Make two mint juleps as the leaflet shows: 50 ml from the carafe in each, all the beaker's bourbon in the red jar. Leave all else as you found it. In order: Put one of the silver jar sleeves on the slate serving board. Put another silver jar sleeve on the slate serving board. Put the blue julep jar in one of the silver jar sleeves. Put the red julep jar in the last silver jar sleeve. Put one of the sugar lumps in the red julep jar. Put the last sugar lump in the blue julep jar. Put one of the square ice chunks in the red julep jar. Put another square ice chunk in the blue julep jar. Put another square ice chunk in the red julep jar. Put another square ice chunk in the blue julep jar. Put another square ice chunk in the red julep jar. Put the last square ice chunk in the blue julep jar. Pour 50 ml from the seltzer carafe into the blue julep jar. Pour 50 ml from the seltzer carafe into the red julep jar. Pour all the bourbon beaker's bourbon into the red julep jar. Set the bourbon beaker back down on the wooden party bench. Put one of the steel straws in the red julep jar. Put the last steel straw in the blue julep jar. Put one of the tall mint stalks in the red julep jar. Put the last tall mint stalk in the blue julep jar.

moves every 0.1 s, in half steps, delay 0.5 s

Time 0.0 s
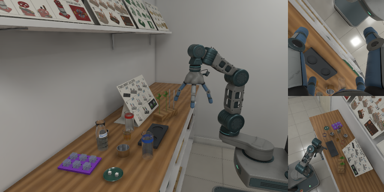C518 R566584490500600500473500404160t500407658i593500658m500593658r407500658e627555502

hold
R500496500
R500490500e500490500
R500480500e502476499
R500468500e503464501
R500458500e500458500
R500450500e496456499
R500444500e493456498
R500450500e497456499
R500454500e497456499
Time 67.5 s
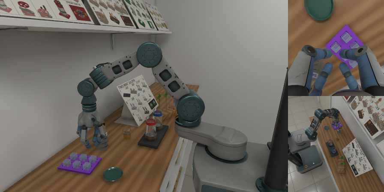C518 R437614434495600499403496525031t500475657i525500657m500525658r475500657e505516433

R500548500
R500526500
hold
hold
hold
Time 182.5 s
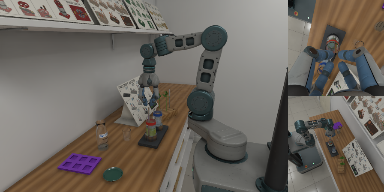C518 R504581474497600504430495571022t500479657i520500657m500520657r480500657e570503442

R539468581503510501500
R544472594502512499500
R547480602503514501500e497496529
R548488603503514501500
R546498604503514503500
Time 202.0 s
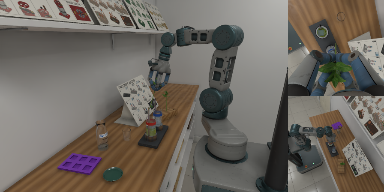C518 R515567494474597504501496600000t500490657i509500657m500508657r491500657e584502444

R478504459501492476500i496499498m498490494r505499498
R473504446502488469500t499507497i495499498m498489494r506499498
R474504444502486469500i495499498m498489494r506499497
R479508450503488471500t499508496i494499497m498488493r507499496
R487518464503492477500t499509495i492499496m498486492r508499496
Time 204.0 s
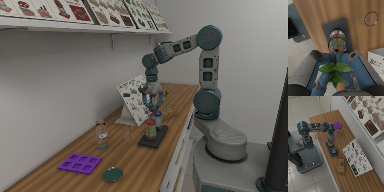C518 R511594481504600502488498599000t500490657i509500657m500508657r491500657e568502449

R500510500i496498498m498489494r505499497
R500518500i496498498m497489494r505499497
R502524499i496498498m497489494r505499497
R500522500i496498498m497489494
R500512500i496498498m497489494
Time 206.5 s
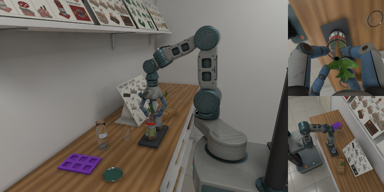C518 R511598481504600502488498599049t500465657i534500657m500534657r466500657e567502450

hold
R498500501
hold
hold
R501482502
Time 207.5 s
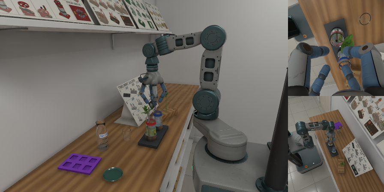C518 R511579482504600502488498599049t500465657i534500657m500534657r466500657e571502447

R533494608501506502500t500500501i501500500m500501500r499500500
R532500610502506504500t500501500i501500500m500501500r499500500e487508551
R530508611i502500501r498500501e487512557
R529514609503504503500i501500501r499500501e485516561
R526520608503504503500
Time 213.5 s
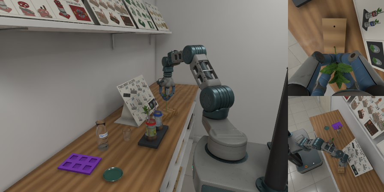C518 R538605562497600504500496600000t500493657i509500657m500512656r491500657e564523494

R494438446483484492500t500507496i489500494m500490495
R491442421478480490500
R487446408476478490500
R486452401477478492500t500506497r512500493
R484458396476478495500
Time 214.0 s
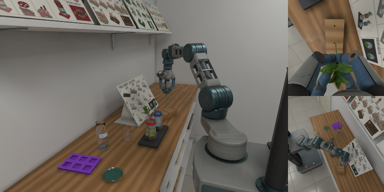C518 R537589560498600501497498600000t500493657i509500657m500512657r491500656e564520491

R478460392475480498500
R473462396478482499500
R482468416482484499500
R490476439486488497500
R492488466
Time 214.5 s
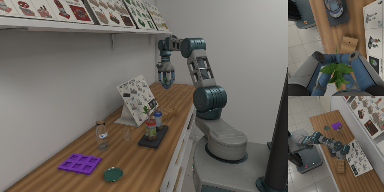C518 R535575536506598484479517596000t500494657i509500657m500512657r492500656e556512479

hold
R502500499498500501500t500505497i492501496m499492496r511501494
Rt500504498i494501497m499494497r509501495
Ri494501497m499494497r509501495
Ri494501497m499493497r509501495
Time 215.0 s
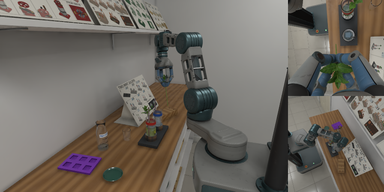C518 R530568517509596472468530590000t500494657i509500657m500512657r492500656e551507469

R492500492504498500500i493501497m499493497r509501495
R482500479512494503500
R471500467520488507500
R462500457525486509500i493501496m499493496r510501494
R462504457527486506500t500505497i491501495m499491495r511501493e494482409
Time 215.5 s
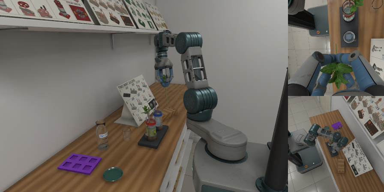C518 R530568517509595471468530590000t500493657i509500657m500512657r492500656e551508469

R467508462524488505500t500506497i490501495m499490495r512501493
R484520477516490502500i490501495m499490495r513501493
R495530487506494498500i490501495m499490495r513501493
R499542492500496496500t500505497i492501496m499492496r511501494
R505546496500500496500t500504498i494501497m499493497r509501495
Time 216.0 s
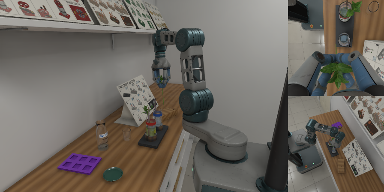C518 R522568509506599489458512590000t500493657i509500657m500512657r492500656e548503451

R506548499i493501496m499493496r510501494
R504550498501500502500t500505497i492501495m499491495r511501493
R506552499t500506497i490501495m499490495r512501493
R508552499501500506500i490501495m499490495r513501493
R507554497i490501495m499490495r513501493
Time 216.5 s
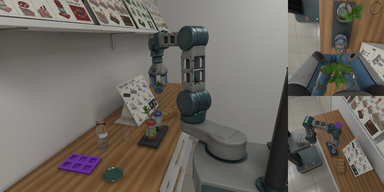C518 R521577506508600496453507588000t500493657i509500657m500512657r492500656e549502445

R507554497502502506500i490501495m499490495r513501493
R506550498502502506500i490501495m499490495r513501493
R504542498i490502495m499490495r513502493
R502528499i490502495m499490495r513502493
R501512502i490502494m499490494r513502492
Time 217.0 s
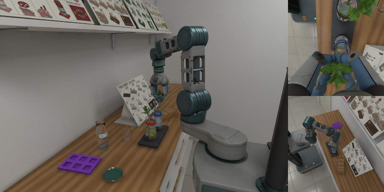C518 R522591505505600496453505588000t500494657i509500657m500512657r492500656e549502446

Ri490502494m499490494r513502492
R502500499i490502494m499490494r513502492
Ri490502494m499490495r513502492
R500500500t500504497i492501496m499492496r509501494
Rt500501499i497500499m500497499r503500498
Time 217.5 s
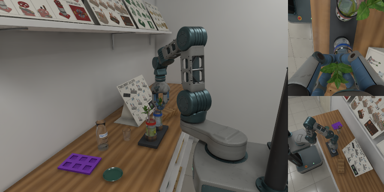C518 R523600505503600497454504589000t500494657i509500657m500512657r492500656e549503448

Rt500499500i501500500m500501500r499500500
Rt500497500i503500500m500503500r497500500
Rt500495500i505500500m500505500r495500500
Rt500483500i518500500m500518500r482500500
Rt500477501i523500500m500524501r476500501
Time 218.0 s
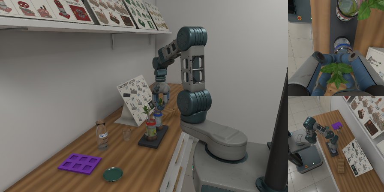C518 R523600505502600498454503589000t500493657i510500657m500512656r492500656e549503448

Rt500479501i519500500m500517501r480500501
Rm500508500
Rt500495500
hold
hold
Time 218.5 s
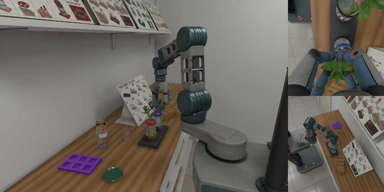C518 R523600505503600497454503589029t500478657i524500658m500526657r477500657e549503448

R500494500
R500464500
R500430500
R500410500
R500412500
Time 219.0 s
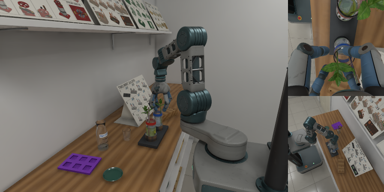C518 R523600505503600497454503589050t500465658i534500657m500534657r465500658e549503448

R500444500
R500478500
R500498500
hold
hold
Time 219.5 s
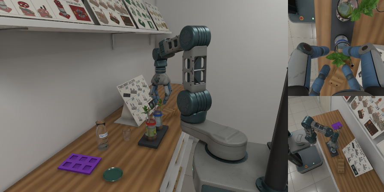C518 R523583505502600498454503589050t500465658i534500657m500534657r465500658e551502443

R504476498
R511452495
R529446488
R549454482
R568464476
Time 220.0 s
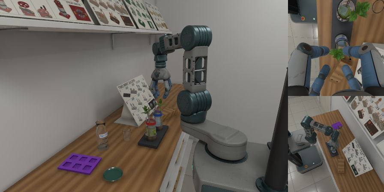C518 R523580505503600498454503589050t500465658i534500657m500534657r465500658e552502442

R579472471
R572480474
R552486480
R527494491
hold
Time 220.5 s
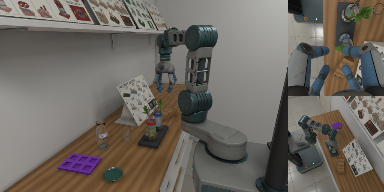C518 R533569501502600498454503589050t500465658i534500657m500534657r465500658e557502435

hold
R498502501500500500500
hold
hold
hold
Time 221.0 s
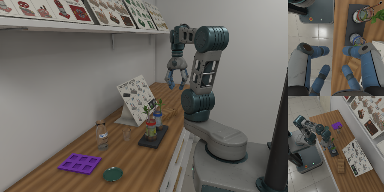C518 R544565497502600498454503589050t500465658i534500657m500534657r465500658e562503430

hold
hold
hold
hold
hold
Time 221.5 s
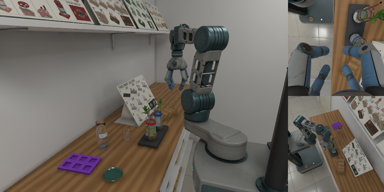C518 R544565497502600498454503589050t500465658i534500657m500534657r465500658e562503430

hold
hold
hold
hold
hold
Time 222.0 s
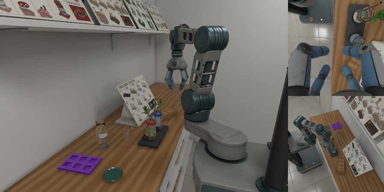C518 R544565497502600498454503589050t500465658i534500657m500534657r465500658e562503430

hold
hold
hold
hold
hold
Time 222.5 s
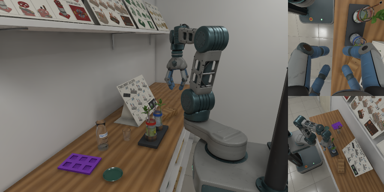C518 R544565497502600498454503589050t500465658i534500657m500534657r465500658e562503430

hold
hold
hold
hold
hold
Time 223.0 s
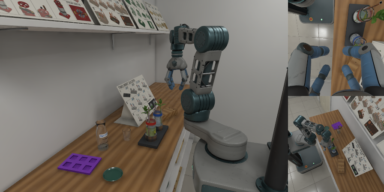C518 R544565497502600498454503589050t500465658i534500657m500534657r465500658e562503430

done
